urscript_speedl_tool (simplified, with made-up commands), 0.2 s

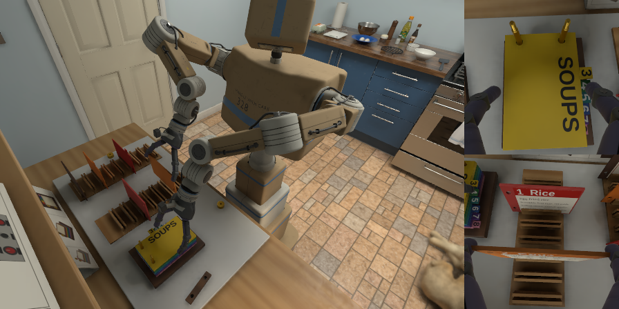R -238 631 629, -42 79 -44, -72 0 69, 126, tips 0 -84 140, 0 84 140. L -168 693 393, -39 84 -37, -71 -2 70, 104, tips 0 62 146, 0 -59 147. Base. Camera 786, 2 67 74, 100 -4 0

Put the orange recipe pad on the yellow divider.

right: speedl(in_tool([0.124, 0.000, -0.156, -0.02, 0.00, 0.04]), a=5)
right: rq_move(0)
right: set_thumb([0.000, 0.000, 0.000])
right: set_index([0.000, 0.000, 0.000])
left: speedl(in_tool([0.082, 0.023, -0.147, -0.16, 0.01, -0.10]), a=5)
left: rq_move(1)
left: set_thumb([0.000, 0.028, 0.000])
left: set_index([0.000, -0.049, 0.001])
set_base([0.000, 0.000, 0.00])
